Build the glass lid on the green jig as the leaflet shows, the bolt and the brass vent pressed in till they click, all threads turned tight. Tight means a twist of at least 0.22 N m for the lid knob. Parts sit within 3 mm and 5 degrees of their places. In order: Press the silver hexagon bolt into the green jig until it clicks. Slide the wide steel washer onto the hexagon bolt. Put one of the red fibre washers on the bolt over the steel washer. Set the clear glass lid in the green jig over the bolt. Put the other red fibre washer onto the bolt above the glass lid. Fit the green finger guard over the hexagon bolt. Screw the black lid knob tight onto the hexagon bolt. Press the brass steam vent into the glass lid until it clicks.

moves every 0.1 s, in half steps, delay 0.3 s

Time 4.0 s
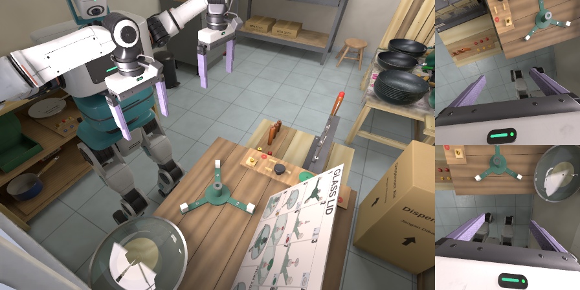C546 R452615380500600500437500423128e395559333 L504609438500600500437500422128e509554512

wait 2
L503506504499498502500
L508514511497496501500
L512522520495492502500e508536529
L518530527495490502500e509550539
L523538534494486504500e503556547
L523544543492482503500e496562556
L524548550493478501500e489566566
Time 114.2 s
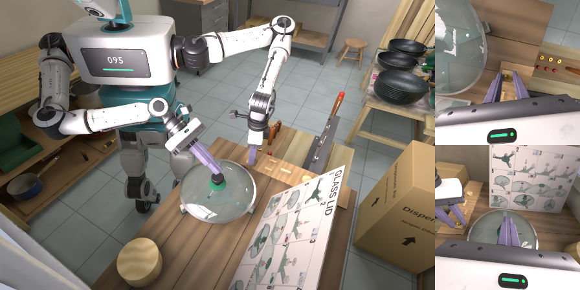C546 R506647362568557455444500417000e386611378 L538675399500600500517500599029e560578465

hold
hold
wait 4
L500484500
L499466497500502500500
L493446487500510500500e498508504
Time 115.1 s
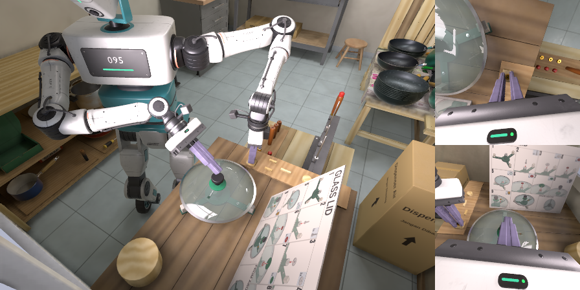C546 R506647362568557455444500417000e386611378 L537675399500600500517500599012e560578465

L485434472501520498500e506516492
L475440449500536500500
L463452427502550501500
L457460417502556501500
R500502500 L456464415500558500500
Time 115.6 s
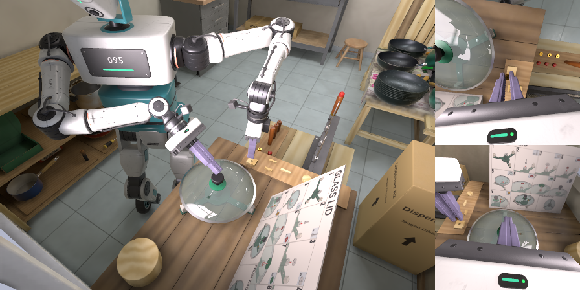C546 R506647362568557454444500417000e386611378 L534661393500600499533501594012e561581462

R500512500 L458466415498558499500
R500524500 L457466417498558499500
R500524500 L449472420500558500500
R500516500 L437480425500558500500
R500514500 L425494437497554501500
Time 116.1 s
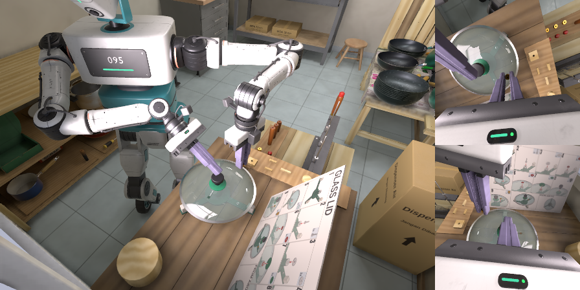C546 R506651362568558454444500417000e386612379 L520650367500600500581499558012e562589432

R499512502 L419508447497550501500e465510415
R497514501 L427526458500542500500e465512428
R498518499 L442538468499532502500
L468542484499518502500
R498518499 L489534495
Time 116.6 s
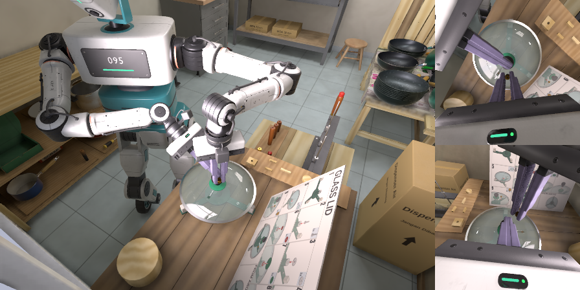C546 R506652362569556454445500417000e386614379 L502650353501600501598499518012e553594406

L498518499
hold
hold
hold
hold
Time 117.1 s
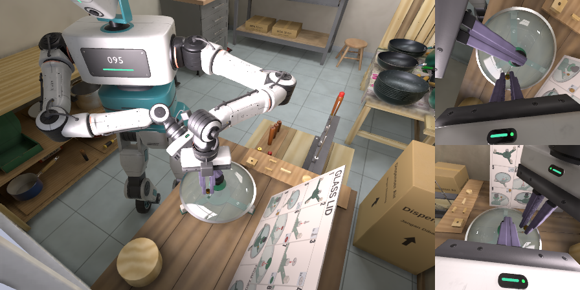C546 R506652362569556454445500417000e386614379 L497657351500600500600500510012e551597403

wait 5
L501502498
hold
L501502498500502500500
hold
L501502498
L503512499
L503522499
L503524499
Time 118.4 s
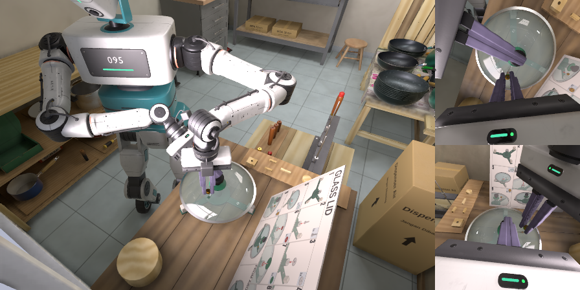C546 R506652362569556454445500417000e386614379 L497657351500600500600500509012e551597403

L503520499
L501516498
L501512498
L501512498
L501512498
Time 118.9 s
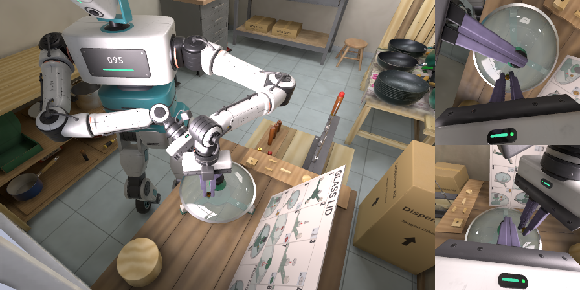C546 R506652362569556454445500417000e386614379 L498662351500600500600500509012e551599404

L501512498
L501516498
L501520498
L501524498
hold
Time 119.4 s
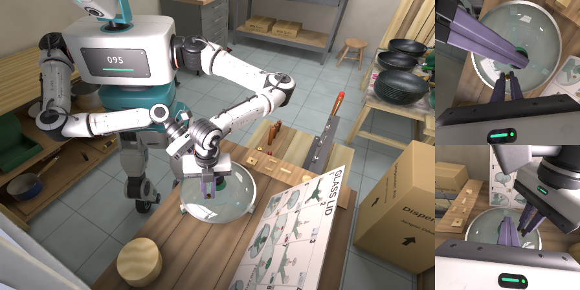C546 R506652363569556454445500417000e386614379 L498664351500600500600500509012e551599404

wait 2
L501518498
L501512498
L503508499
L503504499500500500514
L501502498
hold
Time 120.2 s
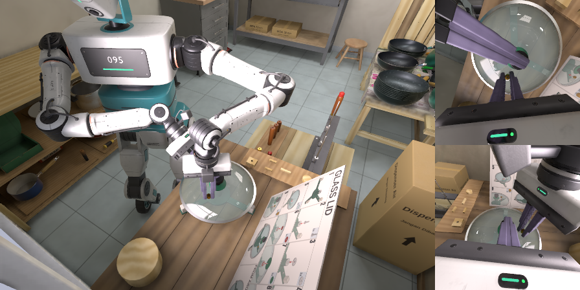C546 R506652363569555454445500417000e386614379 L498664351500600500600500509012e551599404

hold
hold
hold
hold
hold
R496508498
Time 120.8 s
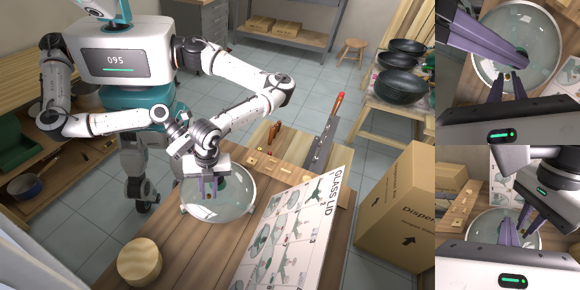C546 R506652362569556454445500417000e386614379 L498665351500600500600500509026e551599404

R496496498
R496482500
R490466502e494488495 L500498500
R470466501 L500484500
R452468498500500500540 L502464501
R442470499500500500540 L501438503
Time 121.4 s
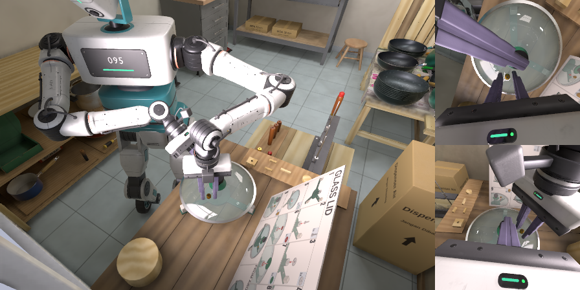C546 R505648362568557455444500417000e385612378 L498664351500600500600500509026e551599404

R440470498500500500540 L503420508500500500540
R444470500500500500540 L518426534500500500540
R446472499499500502540 L537442564502500501540
R462478500500500500540 L546456582502500501540
R475486501500500500540 L547466587500500500539
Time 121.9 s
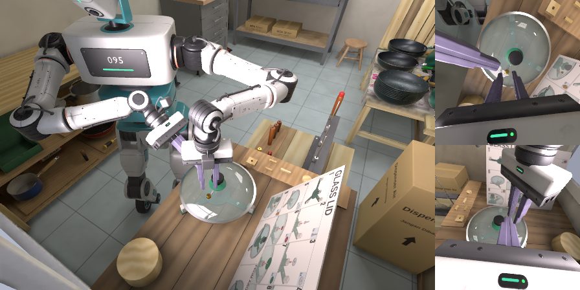C546 R489640362568557454444500417000e371607375 L499648354500600499600500509026e553594406

R487494500500500500540 L546470585
R496500500500500500540 L544474577
R500502500502500501540 L532482557
L518488534
L508494515
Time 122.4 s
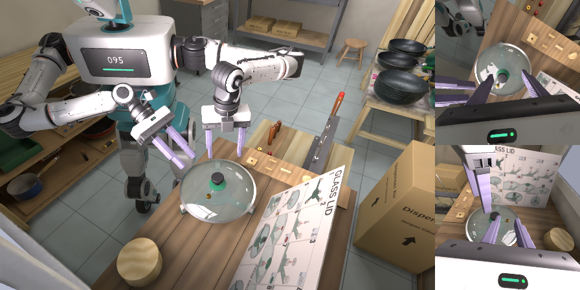C546 R483636363568557454445500417059e364605374 L513637377500600499600500509080e562588431

hold
L502502501
hold
hold
hold
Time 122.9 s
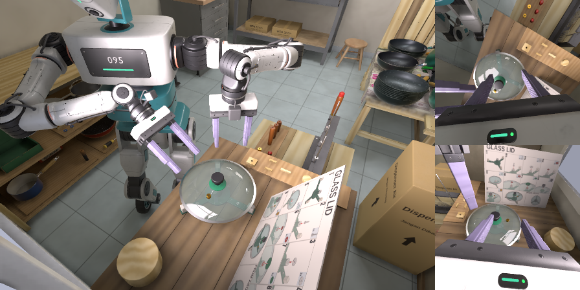C546 R483636362568558455445500417079e365605374 L515636381500600499600500509080e563587437

hold
hold
hold
hold
hold
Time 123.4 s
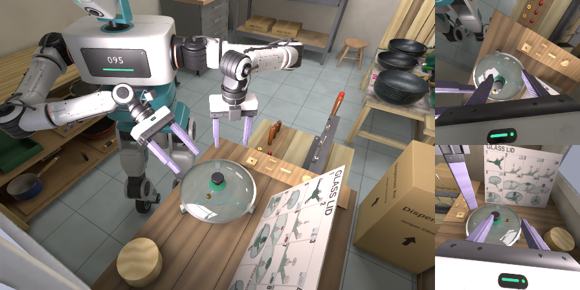C546 R483636363568558455445500417079e365605374 L515636381500600499600500509080e563587437

done
